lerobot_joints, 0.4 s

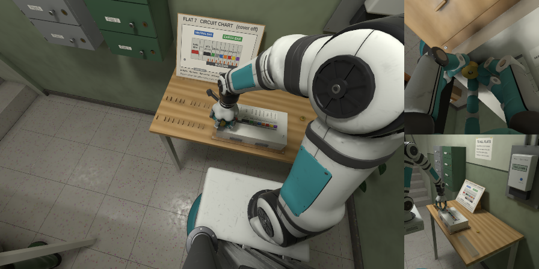R joints -30 13 129 0 37 120, 407 198 90, 1 0 -100, 0 -100 0, 23, tips 0 -19 145, 14 8 141, 5 18 145, -10 18 147, -11 -19 143. Torso joints 685. Base. Camera 3 201 760, 43 10 -90, 23 -97 0
{"j1.pos": -29.9, "j2.pos": 12.8, "j3.pos": 129.3, "j4.pos": -0.5, "j5.pos": 37.4, "j6.pos": 120.5, "grip.pos": 14, "thumb_x.pos": 0.0, "thumb_y.pos": -18.5, "thumb_z.pos": 145.3, "index_x.pos": 14.2, "index_y.pos": 8.0, "index_z.pos": 141.0, "middle_x.pos": 4.7, "middle_y.pos": 17.9, "middle_z.pos": 144.9, "ring_x.pos": -10.4, "ring_y.pos": 18.4, "ring_z.pos": 146.8, "little_x.pos": -11.4, "little_y.pos": -19.3, "little_z.pos": 143.0, "t1.pos": 684.7, "forward.pos": 0.0, "left.pos": 0.0, "turn_left.pos": 0.0}

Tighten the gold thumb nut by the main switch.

{"j1.pos": -29.9, "j2.pos": 13.0, "j3.pos": 129.4, "j4.pos": -0.2, "j5.pos": 37.5, "j6.pos": 120.1, "grip.pos": 23, "thumb_x.pos": 0.0, "thumb_y.pos": -26.1, "thumb_z.pos": 145.6, "index_x.pos": 25.9, "index_y.pos": -3.2, "index_z.pos": 144.0, "middle_x.pos": 14.6, "middle_y.pos": 22.6, "middle_z.pos": 144.6, "ring_x.pos": -16.2, "ring_y.pos": 22.9, "ring_z.pos": 146.3, "little_x.pos": -24.1, "little_y.pos": -14.4, "little_z.pos": 145.2, "t1.pos": 684.6, "forward.pos": 0.0, "left.pos": 0.0, "turn_left.pos": 0.0}
